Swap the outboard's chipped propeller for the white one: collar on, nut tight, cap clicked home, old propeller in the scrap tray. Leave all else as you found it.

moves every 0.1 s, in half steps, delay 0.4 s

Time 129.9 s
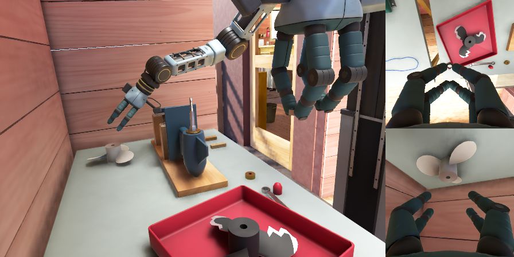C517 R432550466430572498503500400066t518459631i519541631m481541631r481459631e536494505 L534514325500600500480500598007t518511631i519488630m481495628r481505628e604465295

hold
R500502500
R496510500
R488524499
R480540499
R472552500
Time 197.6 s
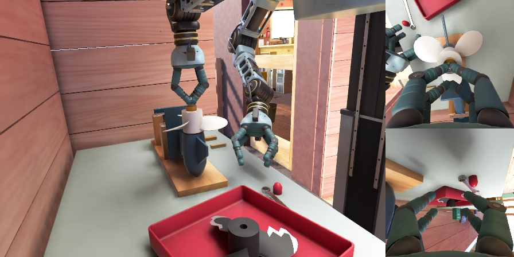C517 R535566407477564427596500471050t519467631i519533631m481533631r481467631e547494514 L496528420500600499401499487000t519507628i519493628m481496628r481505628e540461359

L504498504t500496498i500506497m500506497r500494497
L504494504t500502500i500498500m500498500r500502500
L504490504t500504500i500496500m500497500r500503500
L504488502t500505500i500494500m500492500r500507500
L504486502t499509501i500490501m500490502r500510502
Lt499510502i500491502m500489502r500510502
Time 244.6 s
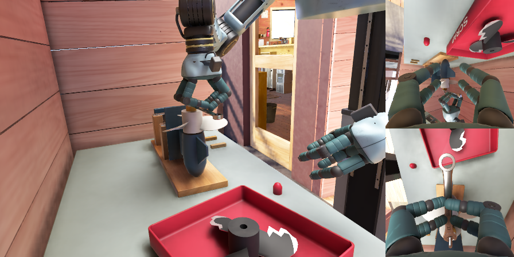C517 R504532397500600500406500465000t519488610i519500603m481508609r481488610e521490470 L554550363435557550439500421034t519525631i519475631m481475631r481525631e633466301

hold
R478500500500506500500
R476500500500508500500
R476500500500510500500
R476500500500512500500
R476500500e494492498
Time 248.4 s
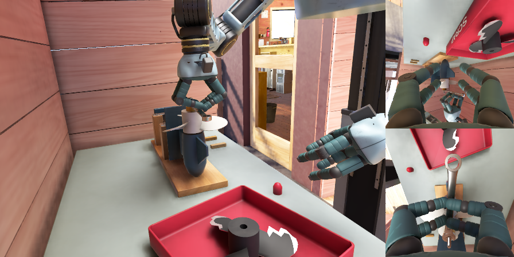C517 R501532396499600500404499473000t519492608i519502603m481501603r481489610e520489470 L554550362435558550439500421034t519525631i519475631m481475631r481525631e633466301

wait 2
R498500502500500500500
Ri500493497r500515488
hold
Rm500495497
hold
Rt500506495i500497499m500498499r500511491 L496496502
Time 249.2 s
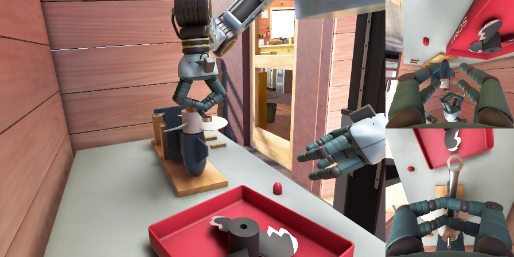C517 R502532396500600500404500471000t519493609i519503604m481501604r481490610e520489470 L554550363435558550439500421034t519525631i519475631m481475631r481525631e633466301

Rt500502498i500502502m500503502r500507496 L488490505500500502500
Rt500500499i500504503m500505503r500504497 L474480508502502504500
Rr500504497 L453462511505502508500
L433448515507502510500
Rm500501501 L419434518509502511500e469512490
Rt500501499r500506496 L409428519511504511500e457510487
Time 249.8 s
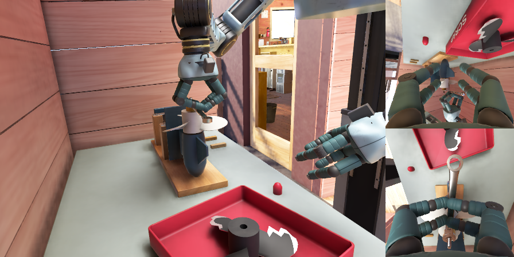C517 R502532396500600500404500471000t519493609i519504605m481502605r481490611e521490470 L553549363435557550439500421034t519525631i519475631m481475631r481525631e633466301

Rt500504497i500496498m500495497r500511493 L405424519511504513500e453512487
Rt500507494i500491494m500491493r500515488 L405424521511504513500e456522495
Rm500491493 L405422523511504513500e460530501
Rt500503498i500497498m500498499r500510493 L407428523509504513500e465544511
Rt500499501i500503502m500504503r500504497 L412442526509504511500
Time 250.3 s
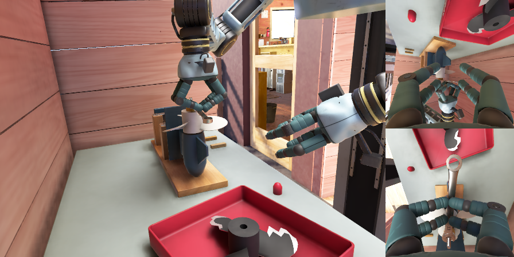C517 R502532396500600500404500471000t519492609i519506607m481506607r481490611e520489469 L540539365433551554438500422034t519525631i519475631m481475631r481525631e629468300

L420460530507502510500
Rt500499500 L432480535
Rm500501501r500506496 L444496536
Rt500503497i500496497m500496497r500511492 L460504531
Rt500507495i500491493m500491493r500515488 L474506522
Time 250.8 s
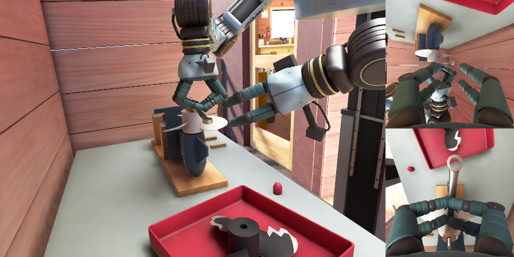C517 R502532396500600500404500471000t519493609i519506606m481503606r481490611e521490470 L519524370430540559435501424034t519525631i519475631m481475631r481525631e620475301

Rt500507495i500491493m500491493r500515487 L487504513
Rt500503497i500495496m500496497r500512490
Rt500499500i500501500m500502501r500507495
Rt500498501i500503502m500504503r500504497
Rt500498501i500503502
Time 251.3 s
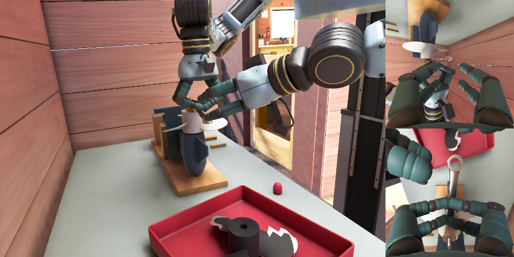C517 R502532396500600500404500471000t519494607i519505605m481502605r481491611e521490470 L510523376430538560435500424034t519525631i519475631m481475631r481525631e615487308

Lt500498500i500502500m500502500r500498500
Rt500502499i500498499m500498499r500508494 L500502504t500497499i500503499m500504499r500495499
Rt500506496i500492495m500493495r500513490 L496504506t500499500i500501500m500501500r500498500
Rt500508494i500490492m500491492r500515487 L493510509t500497499i500503499m500504499r500496499
Rt500506496i500492494m500493494r500515488 L487516513500500502500t500500501i500500501m500500501r500501500
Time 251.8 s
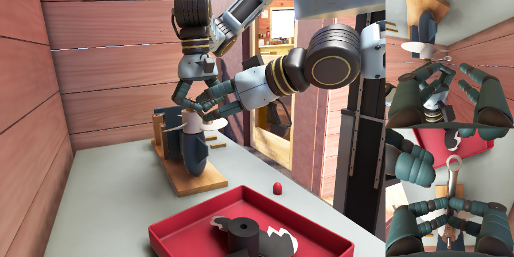C517 R502532396500600500404500471000t519492608i519507607m481505607r481490611e521490470 L509524376430538560435500424034t519525631i519475631m481475631r481525631e614488308

Rt500502499i500497498m500499499r500509493 L483518515t500498500i500504500m500504499r500495499
Rt500498502i500502502m500504503r500504497 L481516517t500500501i500500501m500499501r500501501
Ri500503502 L485512515m500499500r500501500
Rt500498501i500502501 L489508511
Rm500501501 L495504508i500499500
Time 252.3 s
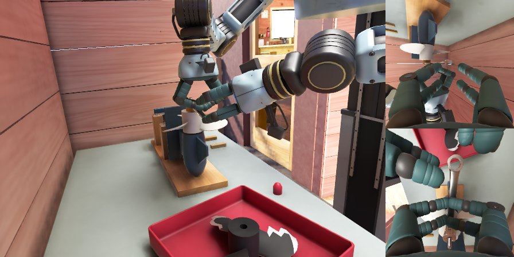C517 R502532396500600500404500471000t519494607i519505606m481502605r481491610e521490470 L508525377429538560435500424029t519523631i519478631m481478631r481522631e613489310

Rt500504497i500495496m500496497r500511492 Lr500501500
Rt500507495i500490493m500491493r500515488
Rt500507495i500490493m500491493r500515488
Rt500503497i500495496m500496497r500512490 Lt500497499i500502500m500502500r500498500
Rt500499500i500499500m500502501r500507495 Lt500494499i500505500m500505500r500496500
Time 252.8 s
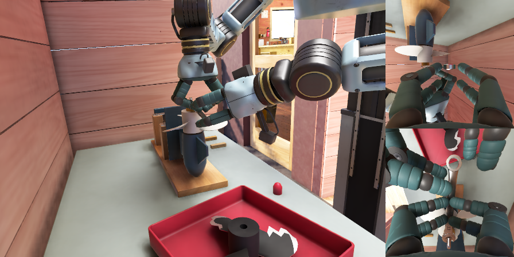C517 R502532396500600500404500471000t519492609i519508607m481505607r481490611e520490470 L505527379429537560435500424028t519522632i519478631m481477631r481522631e611492312

Rt500498502i500503502m500504503r500504497 Lt500494500
Rt500498501m500504502 Li500505500m500504500r500496500
Lt500501500i500501500m500504500r500496500
Rt500502498i500498498m500498499r500508494 Lm500504500r500496500
Rt500506496i500493495m500493495r500513490 Lm500504500r500496500
